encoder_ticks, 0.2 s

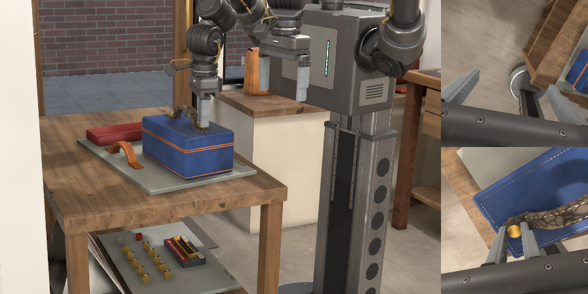R joints 128 -9 -130 92 -42 36 -148, 504 13 153, 0 0 -100, -32 -95 0, 21. L joints 143 32 -131 100 -75 41 148, 505 310 292, 0 0 -100, 0 -100 0, 110. Torso joints 706. Base. Camera 1415 1323 586, -57 -77 -30, -81 59 2
3508,1947,574,3100,1567,2456,365,21,3672,2408,555,3186,1200,2512,3729,110,706,0,0,2048

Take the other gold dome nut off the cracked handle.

3520,1941,555,3106,1596,2462,248,11,3672,2407,556,3186,1200,2512,3729,110,706,0,0,2048
